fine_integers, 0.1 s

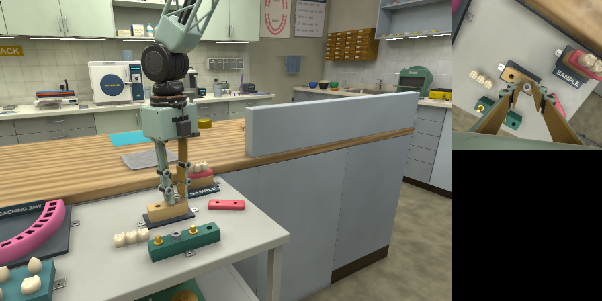R 648 479 72, 0 0 -100, 39 -92 0, 35. Camera -17 657 408, 85 -43 -31, -45 -89 -1
64777,47888,7217,30758,6319,27,3504

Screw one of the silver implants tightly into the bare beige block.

64779,47878,7219,30654,6816,24,3498
